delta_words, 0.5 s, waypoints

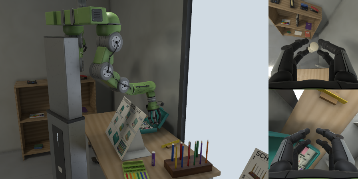R 154 628 1572, 18 95 -24, -55 -10 -83, 15, tips 19 -16 147, 18 15 146, -18 15 146, -18 -16 146. L -481 168 2155, -11 67 73, 90 -25 36, 25, tips 18 21 147, 18 -20 147, -18 -20 147, -18 20 147. Base. Camera 1489, 0 24 97, 100 0 0

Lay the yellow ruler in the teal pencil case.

R right 48 up 2 near 71 tipaway 3 ccw 32 tipleft 9 open 1t500500500i500500500m500500500r500500500 L right 0 open 1t500500500i500500500m500500500r500500500 B500500500
